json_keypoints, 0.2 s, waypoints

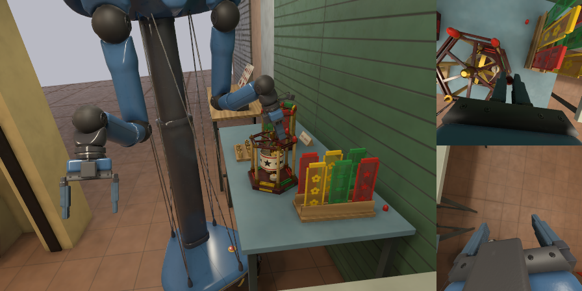R 423 -427 1087, 44 -27 -85, -18 -96 22, 94. L 320 291 1040, 12 29 -95, 91 -42 -1, 16. Base. Camera 995 -374 1447, -80 43 -42, 51 85 -9
{"right": {"points": [369.8, -394.2, 1189.2, 433.3, -372.3, 1074.6, 413.1, -481.7, 1099.1]}, "left": {"points": [305.7, 256.9, 1154.5, 336.4, 283.6, 1040.1, 303.6, 299.0, 1040.6]}, "base": [0.0, 0.0, 0.000]}

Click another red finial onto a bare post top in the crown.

{"right": {"points": [370.8, -393.1, 1189.0, 434.2, -371.2, 1074.3, 414.0, -480.6, 1098.9]}, "left": {"points": [301.5, 248.7, 1145.5, 325.1, 278.0, 1031.1, 307.0, 286.7, 1031.3]}, "base": [0.6, 0.2, 0.001]}
